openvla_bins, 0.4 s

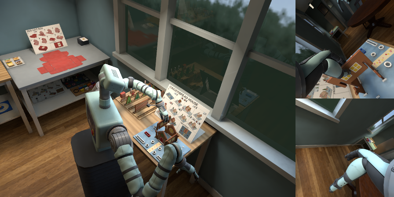R 208 411 1120, -5 77 64, 93 26 -24, 81, tips 13 -10 103, 18 89 104, 3 90 105. L 118 166 1560, 2 82 57, -67 -41 62, 3, tips 12 -33 104, 19 -48 107, 3 -49 107. Base. Camera 1297, 5 -77 -64

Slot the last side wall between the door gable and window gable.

128 128 128 128 128 128 255 128 128 128 128 128 128 128 128 128 128 132 131 126 129 127 0 128 128 128 128 128 128 128 128 128 128 128 128
